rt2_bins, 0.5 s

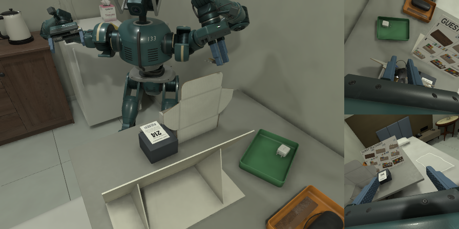R 375 -233 334, 84 46 -29, 44 -89 -13, 110. L 481 377 355, 32 39 -86, 77 -64 0, 25. Base. Camera 1211 296 681, -78 -9 -62, -12 99 0

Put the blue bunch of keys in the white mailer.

0 128 128 128 128 128 128 0 115 58 86 128 128 108 254 128 128 128
